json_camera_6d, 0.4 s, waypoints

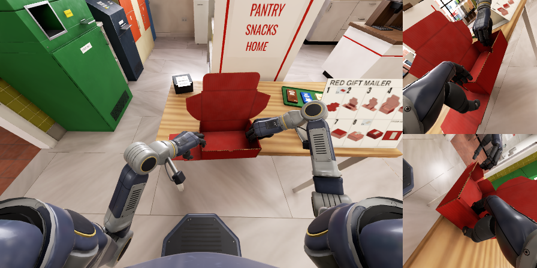R 240 20 616, -12 38 92, -99 0 -12, 16, tips 15 31 124, 24 62 125, 6 63 126, -10 40 66, -21 39 59. L -19 67 544, 24 38 89, -67 73 -13, 51, tips 15 -14 125, 21 -80 126, 4 -80 125, -12 -81 122, -27 -82 109. Base. Head 0 52. Camera 1345, 0 -61 -79
{"right": {"position": [0.240, 0.020, 0.616], "rotation": [0.043, 0.925, -0.378, -0.992, -0.004, -0.123], "gripper": 0.016, "thumb": [0.015, 0.031, 0.124], "index": [0.024, 0.062, 0.125], "middle": [0.006, 0.063, 0.126], "ring": [-0.010, 0.040, 0.066], "little": [-0.021, 0.039, 0.059]}, "left": {"position": [-0.019, 0.067, 0.544], "rotation": [0.701, 0.565, -0.436, -0.671, 0.730, -0.132], "gripper": 0.051, "thumb": [0.015, -0.014, 0.125], "index": [0.021, -0.080, 0.126], "middle": [0.004, -0.080, 0.125], "ring": [-0.012, -0.081, 0.122], "little": [-0.027, -0.082, 0.109]}, "base": [0.000, 0.000, 0.000], "head": [-0.002, 0.908]}

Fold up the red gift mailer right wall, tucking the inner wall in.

{"right": {"position": [0.239, 0.023, 0.621], "rotation": [0.049, 0.920, -0.389, -0.993, 0.002, -0.119], "gripper": 0.000, "thumb": [0.019, 0.062, 0.111], "index": [0.021, 0.047, 0.120], "middle": [0.005, 0.046, 0.118], "ring": [-0.010, 0.040, 0.061], "little": [-0.021, 0.040, 0.056]}, "left": {"position": [-0.018, 0.067, 0.543], "rotation": [0.701, 0.565, -0.436, -0.671, 0.730, -0.132], "gripper": 0.052, "thumb": [0.015, -0.014, 0.125], "index": [0.021, -0.079, 0.126], "middle": [0.005, -0.080, 0.126], "ring": [-0.012, -0.081, 0.122], "little": [-0.027, -0.082, 0.109]}, "base": [0.000, 0.000, 0.000], "head": [-0.004, 0.906]}
